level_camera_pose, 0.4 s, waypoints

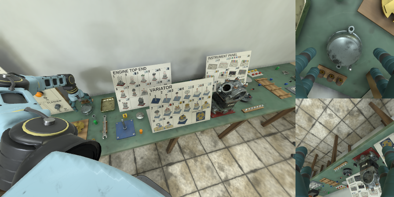R 482 328 57, 17 94 29, -85 0 52, 112, tips 19 -66 131, 19 66 131, -19 66 131, -19 -66 131. L -457 609 477, 0 100 0, -72 0 -69, 88, tips 19 52 131, 19 -52 131, -19 -52 131, -19 52 131. Base. Head 31 49. Camera 1465, 0 75 66, 100 0 0
R620582264517594529415500552112t500500500i500500500m500500500r500500500 L386652369500600500428500431088t500500500i500500500m500500500r500500500 B500500500 E500500

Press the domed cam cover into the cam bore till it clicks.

L386665369500600500427500431088m500500499
